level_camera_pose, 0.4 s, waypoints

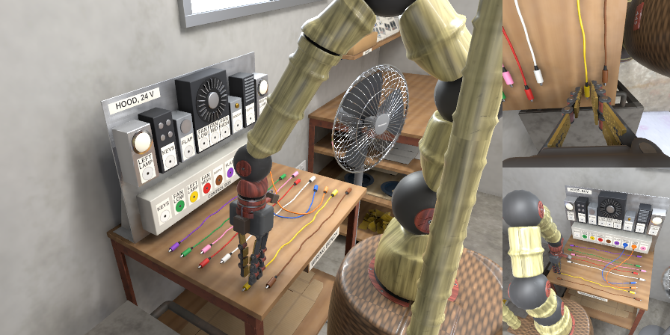R -31 640 684, -6 99 -10, 81 -1 -58, 19. Camera 679, -2 47 88, 100 4 0
R492660421494599490581499442019

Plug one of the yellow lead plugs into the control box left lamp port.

R493665421494599490581499442019
